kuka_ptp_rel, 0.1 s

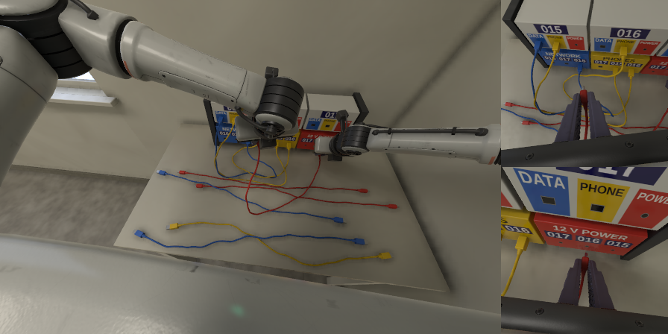R joints 92 35 -122 91 50 -44 80, 619 -203 68, 56 2 -83, 3 -100 0, 13. L joints 105 12 -107 107 -112 85 -66, 502 41 217, 54 16 -83, 29 -96 0, 13. Torso joints 368. Base. Camera 142 11 577, 58 8 -81, 14 -99 0

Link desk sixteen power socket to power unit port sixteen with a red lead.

R: PTP_REL {A1 0.03, A2 -0.01, A3 -0.01, A4 0.06, A5 -0.03, A6 -0.05, A7 0.05}
R: GRIP(7.7)
L: PTP_REL {A1 0.01, A2 0.05, A3 0.01, A4 0.08, A5 -0.02, A6 0.01, A7 0.03}
L: GRIP(7.9)
